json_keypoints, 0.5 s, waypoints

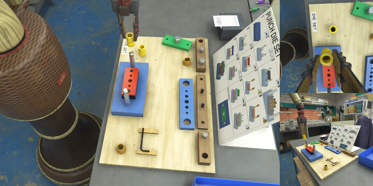R 434 214 1077, 0 1 -100, 98 18 1, 32. Base. Camera 713 -472 1774, -19 51 -84, 96 28 -5
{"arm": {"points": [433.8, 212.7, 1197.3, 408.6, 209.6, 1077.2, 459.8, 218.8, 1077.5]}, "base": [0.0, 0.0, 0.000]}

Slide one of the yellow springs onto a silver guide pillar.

{"arm": {"points": [446.9, 172.5, 1205.3, 426.7, 168.9, 1085.3, 467.6, 176.3, 1085.4]}, "base": [-0.1, 0.0, 0.000]}
